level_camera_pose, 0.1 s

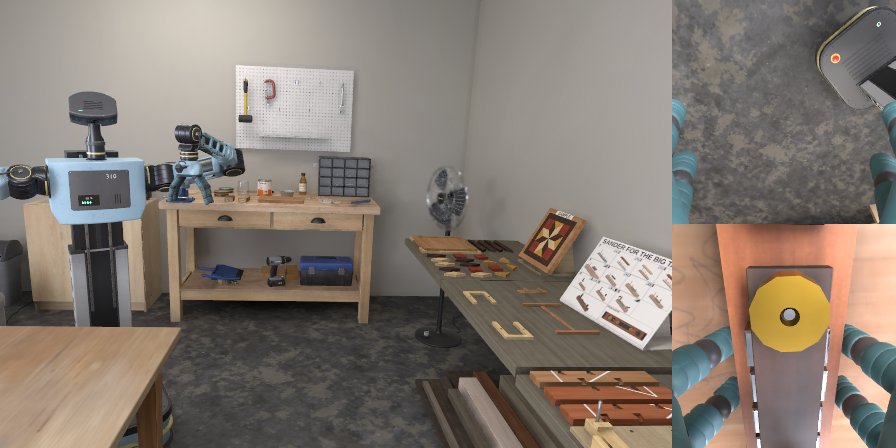R -1170 647 1163, -1 100 -2, 4 -2 -100, 51, tips 18 -32 130, 19 35 131, -19 35 131, -19 -32 130. L -490 274 1585, 0 100 0, -99 0 14, 112, tips 18 66 131, 19 -66 131, -19 -66 131, -19 66 131. Base. Camera 660, 1 21 98, 100 -4 0
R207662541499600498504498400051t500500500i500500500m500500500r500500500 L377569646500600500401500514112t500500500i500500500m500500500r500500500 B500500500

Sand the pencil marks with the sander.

R207662560500600500504500400036t501527492i500455481m500454481r500542481 L377568647500600500401500514111
